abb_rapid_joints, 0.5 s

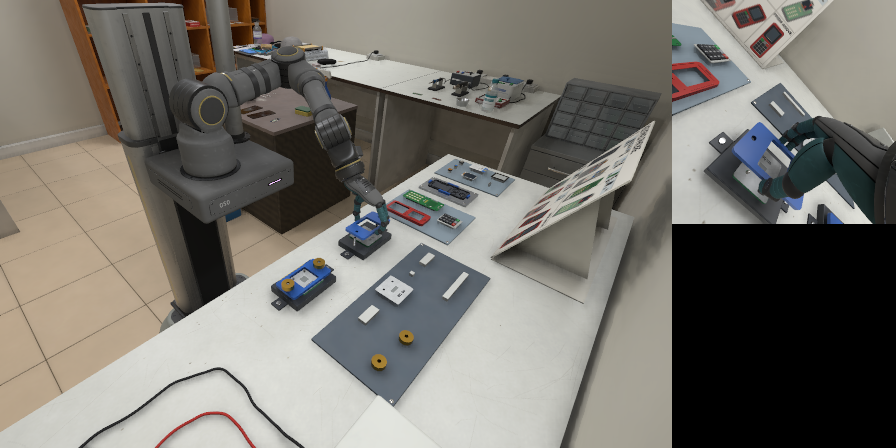R joints -91 77 -83 124 108 47 -43, 474 138 858, 0 0 -100, 100 -1 0, 50, tips 13 8 105, 20 71 105, 6 71 105. Torso joints 533. Base. Camera 830 -397 1315, -52 62 -59, 74 67 4
MoveAbsJ [-90.7,76.9,-83.1,123.7,107.9,46.9,-43.1], vmax, fine, tool0;
g_MoveTo 49.8;
Set_thumb [13.0,8.3,104.6];
Set_index [20.3,70.7,105.3];
Set_middle [5.8,70.7,104.9];
Set_torso [533.3];
Set_base [0.0,0.0,0.0];

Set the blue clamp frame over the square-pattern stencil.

MoveAbsJ [-90.9,77.0,-82.7,124.2,108.3,46.7,-43.4], vmax, fine, tool0;
g_MoveTo 35.0;
Set_thumb [13.6,18.1,104.2];
Set_index [20.0,65.9,105.1];
Set_middle [5.6,65.1,104.1];
